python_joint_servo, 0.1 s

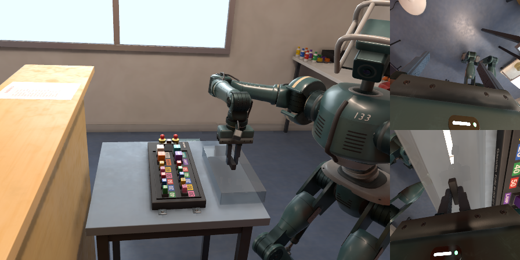R joints 93 49 -83 116 -84 97 1, 401 -179 75, 0 1 -100, 92 -40 0, 15. L joints -12 126 26 92 126 -99 17, 392 408 261, 0 0 -100, 0 -100 0, 110. Torso joints 254. Base. Camera 1067 557 620, -52 -75 -41, -84 54 6
right.servo_j([1.622, 0.849, -1.450, 2.023, -1.468, 1.690, 0.024])
right.gripper.move(0.015)
left.servo_j([-0.201, 2.192, 0.462, 1.598, 2.192, -1.733, 0.289])
left.gripper.move(0.110)
torso.move(0.254)
base.move(0.000, 0.000, 0.000)

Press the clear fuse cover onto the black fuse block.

right.servo_j([1.715, 0.837, -1.439, 1.987, -1.381, 1.741, 0.015])
right.gripper.move(0.000)
left.servo_j([-0.202, 2.193, 0.463, 1.594, 2.193, -1.734, 0.287])
torso.move(0.253)
